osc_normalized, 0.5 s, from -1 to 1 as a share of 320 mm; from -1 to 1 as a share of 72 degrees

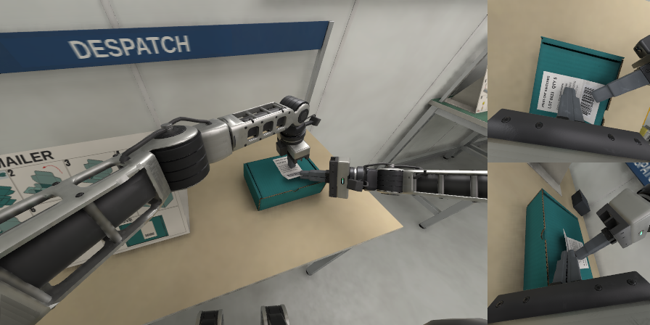R 444 -218 910, 45 82 -36, 47 12 87, 0. L 493 -191 910, 7 -22 -97, -97 -25 -1, 0. Base. Head -3 46. Camera 121 -5 1311, 70 -4 -72, -6 -100 0

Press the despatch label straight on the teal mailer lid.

[0.007, -0.001, 0.012, 0.000, 0.000, 0.000, 0.78, 0.001, 0.001, -0.029, 0.001, -0.006, 0.000, 0.99, 0.000, 0.000, 0.000, 0.000, 0.000]
